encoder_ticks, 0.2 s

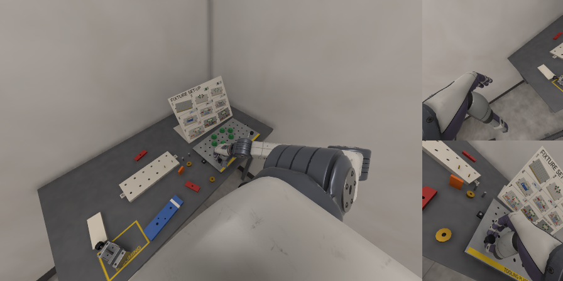R joints -36 56 2 119 25 -40 34, 364 -384 54, 1 0 -100, 100 2 1, 17, tips 16 30 124, 24 62 125, 6 62 125, -10 43 56, -22 42 51. L joints -33 71 82 117 89 -103 9, 332 511 484, 0 0 -100, -100 0 0, 96, tips 15 12 123, 21 -106 124, 4 -106 125, -13 -107 122, -28 -104 102. Torso joints 874. Base. Head -45 50. Camera 104 -54 722, 45 -45 -77, -71 -71 0
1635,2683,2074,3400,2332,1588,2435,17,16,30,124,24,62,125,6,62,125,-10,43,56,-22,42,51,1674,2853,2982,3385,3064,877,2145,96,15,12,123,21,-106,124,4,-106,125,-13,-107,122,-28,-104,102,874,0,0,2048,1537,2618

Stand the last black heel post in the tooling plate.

1632,2679,2075,3390,2335,1608,2432,2,17,42,121,23,58,124,6,56,123,-10,43,56,-22,42,51,1675,2853,2982,3384,3064,877,2145,96,15,12,123,21,-106,124,4,-106,125,-13,-107,122,-28,-104,102,874,0,0,2048,1539,2618
